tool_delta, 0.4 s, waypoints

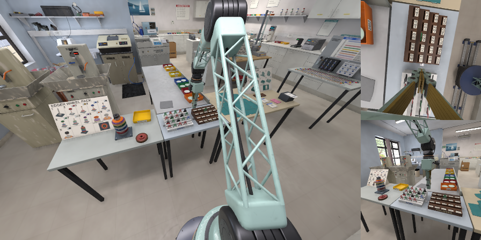R 126 627 930, -1 100 -1, 33 0 -95, 0. Camera 786, 0 65 76, 100 0 0

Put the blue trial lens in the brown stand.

R452522533500500500518
